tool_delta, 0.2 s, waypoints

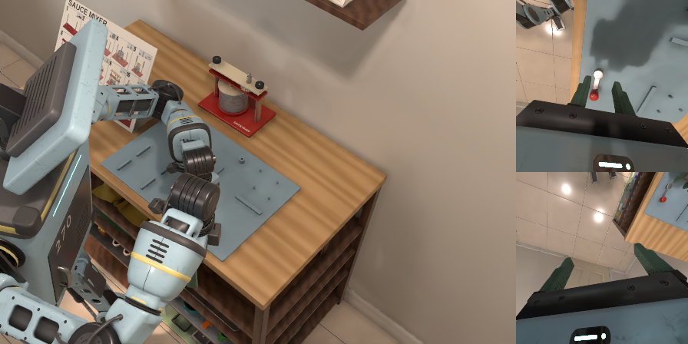R -70 1052 635, 0 100 0, 15 -1 99, 110. L -97 1368 985, 0 100 1, 66 -1 75, 39. Base. Camera 1450, 4 77 63, 100 -5 0

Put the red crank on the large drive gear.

R500500500 L498493510501499498500 B500500500
